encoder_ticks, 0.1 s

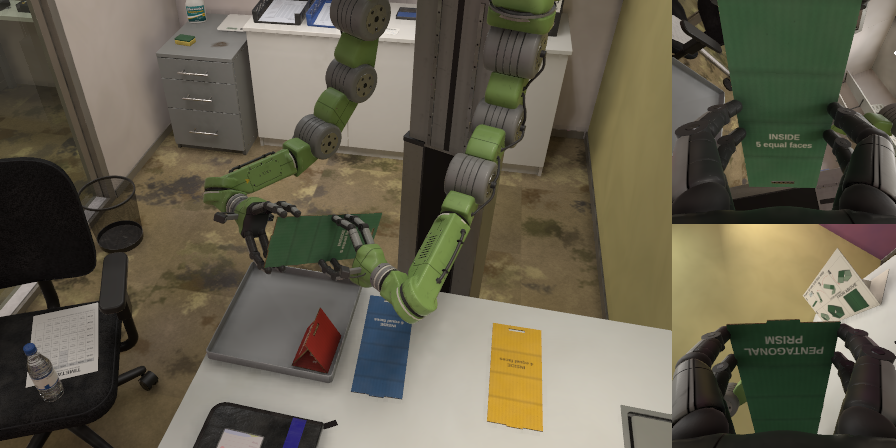R joints 14 11 22 60 126 -104 101, 607 -68 363, 30 95 6, 42 -8 -90, 115, tips 19 -66 147, 18 66 147, -18 65 147, -18 -66 147. L joints 4 13 46 16 136 -142 104, 493 -6 303, -31 -95 -7, -42 7 91, 95, tips 18 56 148, 18 -55 147, -18 -55 147, -18 58 147. Torso joints 830. Base. Camera 1363 602 1250, -63 -44 -64, -55 83 -2
2203,2174,2303,2734,3477,867,3196,115,19,-66,147,18,66,147,-18,65,147,-18,-66,147,2095,2200,2575,2226,3594,428,3226,95,18,56,148,18,-55,147,-18,-55,147,-18,58,147,830,0,0,2048

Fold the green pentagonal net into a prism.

2203,2175,2303,2734,3477,867,3196,99,19,-38,150,18,23,149,-18,21,147,-18,-21,148,2095,2199,2576,2226,3593,429,3226,81,18,34,147,18,-16,143,-18,-16,143,-18,16,143,830,0,0,2048
